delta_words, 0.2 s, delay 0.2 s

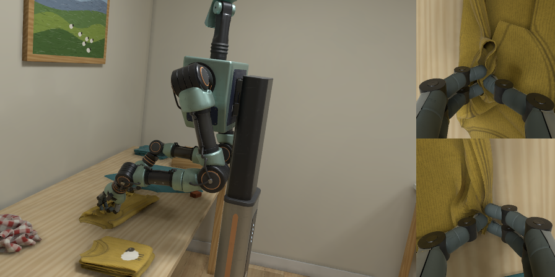R -299 618 1708, -51 84 -16, -85 -46 26, 0, tips 0 -6 143, 12 7 146, -12 8 146. L -331 614 1449, -40 78 48, 79 56 -25, 0, tips 0 6 142, 12 -7 145, -12 -8 145. Base. Camera 646, 2 19 98, 99 -12 0

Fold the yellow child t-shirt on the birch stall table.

R right 8 near 2 tipleft 1 open 1t500506497i500494497m500492497 L right 2 down 1 tipleft 1t500481489i500516492m500517492
